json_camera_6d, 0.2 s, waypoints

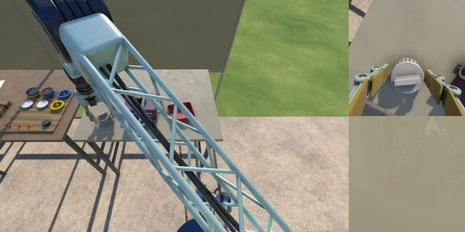R -440 8 992, 0 61 79, 92 -32 24, 94. Base. Camera 832, 0 -61 -79
{"arm": {"position": [-0.440, 0.008, 0.992], "rotation": [-0.398, -0.727, 0.560, 0.917, -0.317, 0.241], "gripper": 0.094}, "base": [0.000, 0.000, 0.000]}

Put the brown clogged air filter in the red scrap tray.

{"arm": {"position": [-0.440, 0.000, 0.982], "rotation": [-0.398, -0.727, 0.560, 0.917, -0.317, 0.241], "gripper": 0.094}, "base": [0.000, 0.000, 0.000]}
